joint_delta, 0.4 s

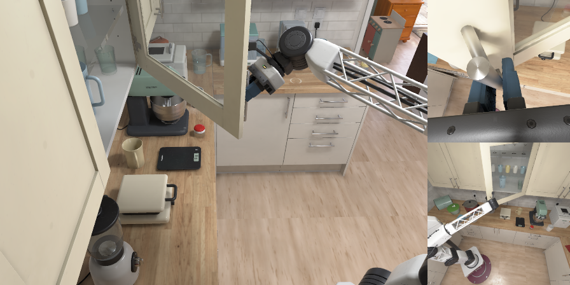R joints 0 -18 4 97 50 73 -68, 566 139 685, 36 73 -58, 90 -44 0, 12. Camera 54 793 1206, 53 -54 -65, -72 -69 -1

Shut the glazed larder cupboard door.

R364506501493401339674496
